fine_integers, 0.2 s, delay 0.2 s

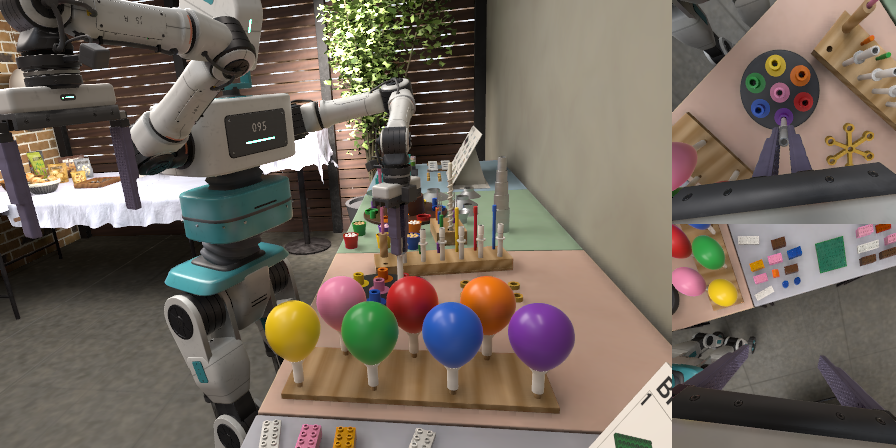R 310 -520 409, 0 0 -100, 0 -100 0, 128. L 446 119 158, -1 0 -100, 17 99 0, 15. Base. Camera 946 -825 550, -56 78 -29, 82 56 -8
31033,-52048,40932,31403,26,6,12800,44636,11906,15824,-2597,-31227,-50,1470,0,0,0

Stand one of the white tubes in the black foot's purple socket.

31039,-52048,40930,31402,27,6,12800,44572,11954,13602,-2588,-31220,-50,2,-17,1,-1
